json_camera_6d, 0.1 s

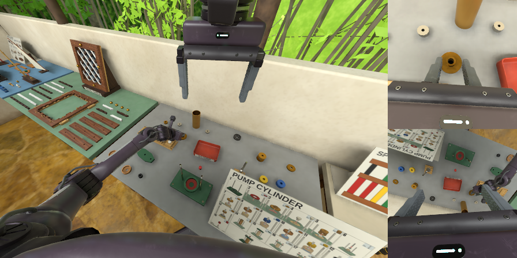R 42 -75 272, 0 67 74, -99 -8 7, 110. L -88 27 847, 35 2 94, 87 36 -33, 38. Base. Camera 710, 0 -67 -74
{"right": {"position": [0.042, -0.075, 0.272], "rotation": [-0.103, 0.735, -0.670, -0.995, -0.075, 0.070], "gripper": 0.110}, "left": {"position": [-0.088, 0.027, 0.847], "rotation": [0.346, -0.932, -0.109, 0.872, 0.362, -0.329], "gripper": 0.038}, "base": [0.000, 0.000, 0.000]}

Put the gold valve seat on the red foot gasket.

{"right": {"position": [0.041, -0.075, 0.272], "rotation": [-0.103, 0.735, -0.670, -0.995, -0.075, 0.071], "gripper": 0.110}, "left": {"position": [-0.084, 0.022, 0.852], "rotation": [0.344, -0.933, -0.110, 0.875, 0.361, -0.324], "gripper": 0.038}, "base": [0.000, 0.000, 0.000]}
